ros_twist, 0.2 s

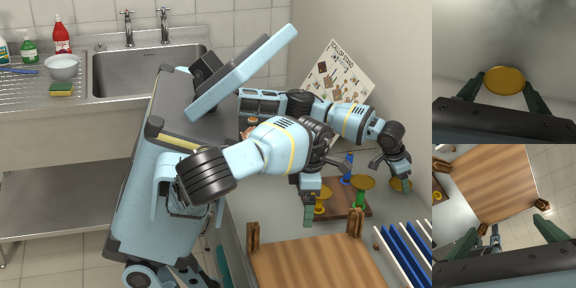R 334 -274 1190, 0 0 -100, 0 -100 0, 110. L 717 173 921, 31 6 -95, -20 98 0, 75. Base. Camera 154 -1362 2092, -3 83 -55, 100 2 -1

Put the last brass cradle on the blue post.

right_twist: {linear: {x: 0.000, y: 0.000, z: 0.000}, angular: {x: 0.00, y: 0.00, z: 0.00}}
right_gripper: {position: 0.110}
left_twist: {linear: {x: -0.035, y: -0.009, z: 0.160}, angular: {x: 0.00, y: 0.00, z: 0.00}}
left_gripper: {position: 0.069}
cmd_vel: {linear: {x: 0.000, y: 0.000}, angular: {z: 0.00}}
